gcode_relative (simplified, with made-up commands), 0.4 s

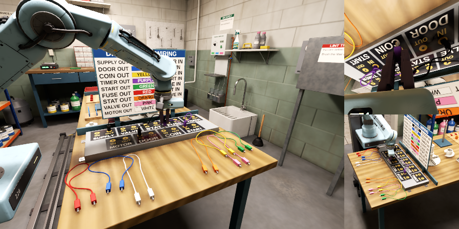R 663 -21 111, 0 0 -100, -96 26 0, 11. Base. Camera 445 -574 358, 40 85 -35, 91 -42 1

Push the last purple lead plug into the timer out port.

G91 G1 X57.5 Y42.8 Z13.4 A12.5 B-3.5 C-10.0 S0.0
